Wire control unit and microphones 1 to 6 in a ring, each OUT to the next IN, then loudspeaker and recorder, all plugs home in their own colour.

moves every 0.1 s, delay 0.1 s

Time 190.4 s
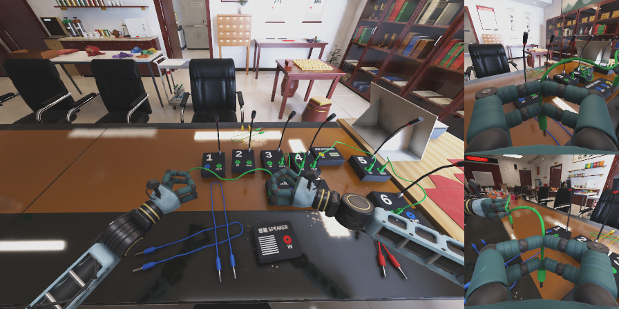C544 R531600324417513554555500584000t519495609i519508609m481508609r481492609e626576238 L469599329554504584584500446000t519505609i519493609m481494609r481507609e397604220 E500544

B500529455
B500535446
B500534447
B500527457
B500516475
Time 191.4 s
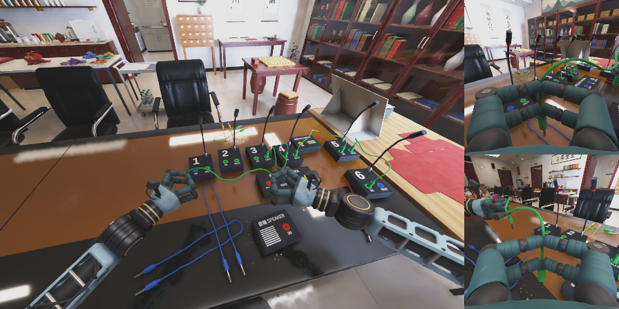C544 R531600324417513554555500584000t519495609i519508609m481508609r481492609e625576238 L469599329554504584584500446000t519505609i519493609m481494609r481507609e396604220 E500544

hold
hold
L499499497500501500500
L494495489500504500500
L487492479500509500500
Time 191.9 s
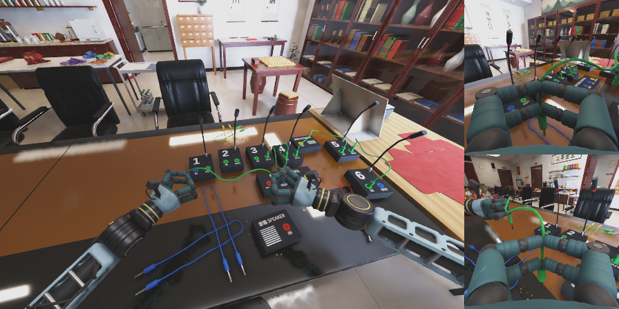C544 R531599324417514554555500584000t519495609i519508609m481508609r481492609e626576238 L469599329555503584584500445000t519505609i519493609m481494609r481507609e396604220 E500544

L481490470502515499500
R499501499 L482489468504518497500i500507495m500506496r500494496
R500508499 L495490488508514494500t500495496i500508494m500507495r500493495
R500516499t500504497 L511493513512507490500t500494496i500509493m500508494r500492494
R501520499e493519494 L523496537515501489500
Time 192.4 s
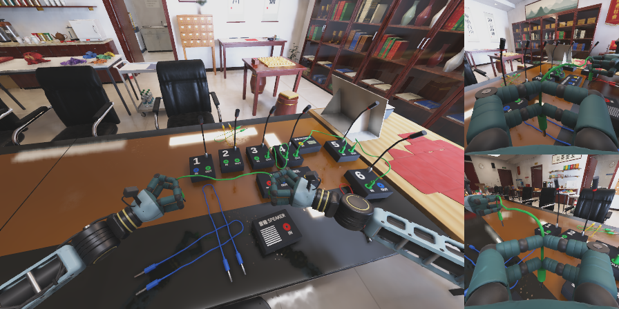C544 R531601324417514554555500584000t519495609i519508609m481508609r481492609e626577238 L464595321569498573573500431000t519505609i519493609m481494609r481507609e383584219 E500544

R501519499500499500500e493518494 L533501553515496490500t500495497i500508495m500507496r500493496
R501513499e494514495 L541505562511494493500t500495496i500509494m500508494r500492494
L547511566506493497500t500494495i500510492m500509493r500491493
R500503499 L549516568499493503500t500493494i500511491m500510492r500490492
L549522568493492508500i500512490m500511491r500489491
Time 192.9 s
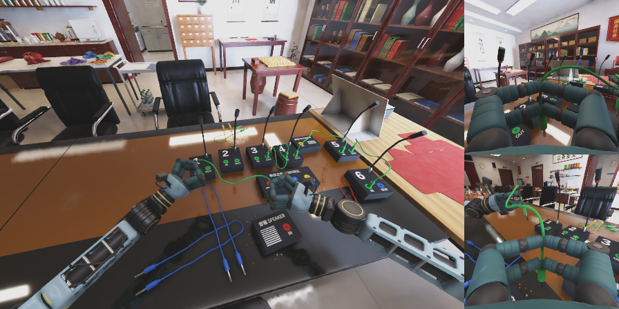C544 R531607324417514553554500584000t519495609i519508609m481508609r481492609e623583236 L477597343563479575577503436000t519505609i519493609m481494609r481507609e398606235 E500544

L547526568488492511500t500492494
L546528568486493512500
L545526567487494510500
L542522563490495508500
L538517556493497506500
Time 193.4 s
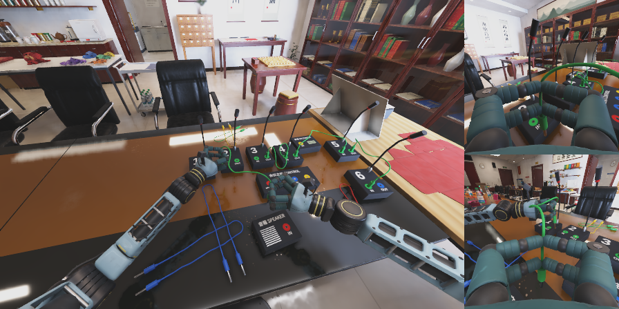C544 R531607324417514553554500584000t519495609i519508609m481508609r481492609e623583235 L496608370557497582582504443000t519505609i519493609m481494609r481507609e420614259 E500544

L532512546
L524508535497499502500
L516505524
L509503515
L505501507
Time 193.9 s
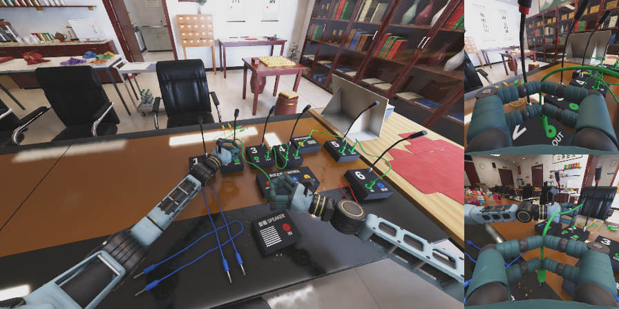C544 R531607324417514553554500584000t519495609i519508609m481508609r481492609e623583235 L507612386555503583583505445000t519505609i519493609m481494609r481507609e435609274 E500544

Lt500493494i500511491m500510492r500490492
Lt500495496i500508494m500507495r500493495
Lt500496497i500506496m500505496r500495496
hold
hold
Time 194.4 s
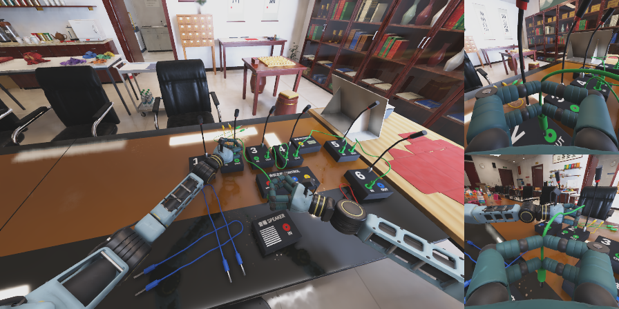C544 R531607324416514553554500584000t519495609i519508609m481508609r481492609e623583235 L508613387555503583583505445000t519505609i519493609m481494609r481507609e437608276 E500544

hold
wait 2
L503500498500500501500
L507501497500500503500
L509503497500499504500
L508504497
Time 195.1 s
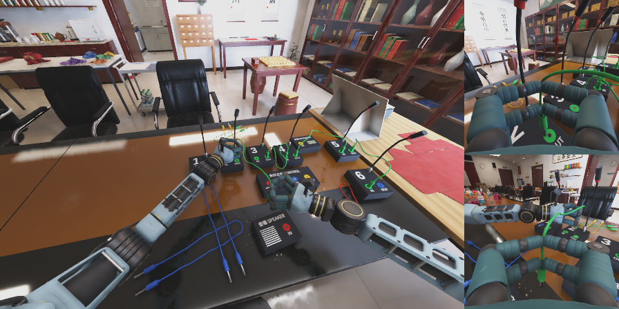C544 R531607324416514553554500584000t519495609i519508609m481508609r481492609e623583235 L509613387555504583583506445000t519505609i519493609m481494609r481507609e437608276 E500544

L506505499
L503505500
L502505501
L501506502
L501506502
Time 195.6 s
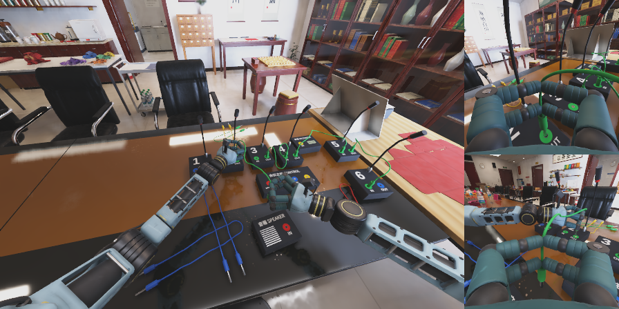C544 R531607324416514553554500584000t519495609i519508609m481508609r481492609e623583235 L511615387554505584583508446000t519505609i519493609m481494609r481507609e441609276 E500544

L501505501
L500505500
L500505499
L499504499
hold
